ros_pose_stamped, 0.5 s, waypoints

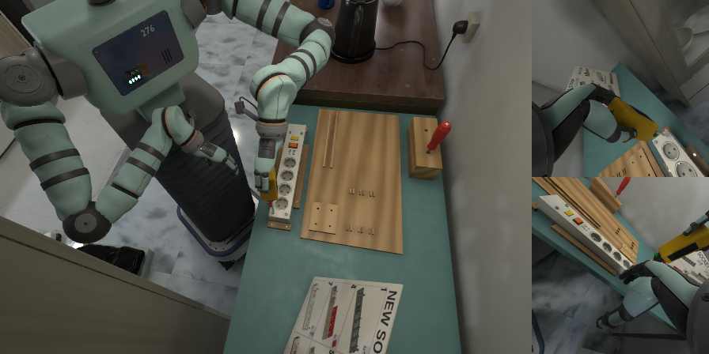R 270 4 120, 0 0 -100, 91 42 0, 74, tips 12 -4 104, 18 83 105, 3 83 105. L 453 26 248, 0 0 -100, -60 80 0, 37, tips 12 -14 105, 19 -65 105, 4 -63 105. Base. Camera 731 -160 819, -42 28 -86, 68 73 -9
right_pose: {position: {x: 0.2703, y: 0.0040, z: 0.1196}, orientation: {x: -0.538, y: -0.843, z: 0.000, w: 0.001}}
right_gripper: {position: 0.0742}
right_thumb: {thumb_x: 0.0124, thumb_y: -0.0039, thumb_z: 0.1043}
right_index: {index_x: 0.0176, index_y: 0.0829, index_z: 0.1050}
right_middle: {middle_x: 0.0031, middle_y: 0.0829, middle_z: 0.1054}
left_pose: {position: {x: 0.4530, y: 0.0259, z: 0.2481}, orientation: {x: -0.318, y: 0.948, z: -0.002, w: 0.001}}
left_gripper: {position: 0.0375}
left_thumb: {thumb_x: 0.0121, thumb_y: -0.0137, thumb_z: 0.1047}
left_index: {index_x: 0.0186, index_y: -0.0646, index_z: 0.1054}
left_middle: {middle_x: 0.0041, middle_y: -0.0630, middle_z: 0.1049}
base: {forward: 0.0000, left: 0.0000, turn_left: 0.000}

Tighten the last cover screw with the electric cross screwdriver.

right_pose: {position: {x: 0.2701, y: 0.0039, z: 0.1197}, orientation: {x: -0.538, y: -0.843, z: 0.001, w: 0.000}}
right_index: {index_x: 0.0175, index_y: 0.0831, index_z: 0.1050}
right_middle: {middle_x: 0.0032, middle_y: 0.0834, middle_z: 0.1054}
left_pose: {position: {x: 0.4529, y: 0.0259, z: 0.2519}, orientation: {x: -0.293, y: 0.956, z: -0.002, w: 0.001}}
left_gripper: {position: 0.0223}
left_thumb: {thumb_x: 0.0145, thumb_y: -0.0366, thumb_z: 0.0997}
left_index: {index_x: 0.0175, index_y: -0.0487, index_z: 0.1016}
left_middle: {middle_x: 0.0046, middle_y: -0.0574, middle_z: 0.1032}
base: {forward: 0.0000, left: -0.0001, turn_left: 0.000}
